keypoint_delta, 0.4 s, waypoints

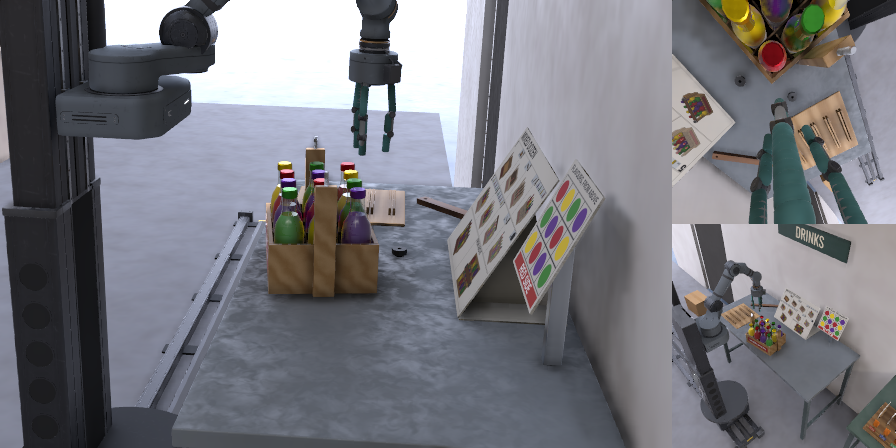R 83 455 1927, -2 100 0, -99 -2 -14, 60. Base. Camera 660, 1 31 95, 100 -3 0

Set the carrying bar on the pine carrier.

R501506501502499502502501502 B500500500
